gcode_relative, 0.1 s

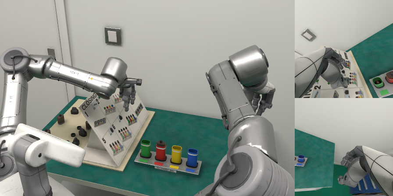R 624 -249 411, 0 0 -100, 100 0 0, 39, tips 14 23 134, 25 78 135, 6 78 135, -11 43 72. L 611 259 243, 2 -1 -100, -84 -54 -1, 37, tips 14 -24 134, 26 -77 136, 6 -77 135, -11 -43 71. Base. Camera -204 -595 959, 64 59 -50, 68 -73 0

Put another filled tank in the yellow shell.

T1 G91 G1 X0.0 Y0.3 Z0.0 A0.0 B0.0 C0.0 S38.8
T2 G91 G1 X-4.5 Y18.2 Z14.2 A-0.1 B0.1 C2.2 S36.7
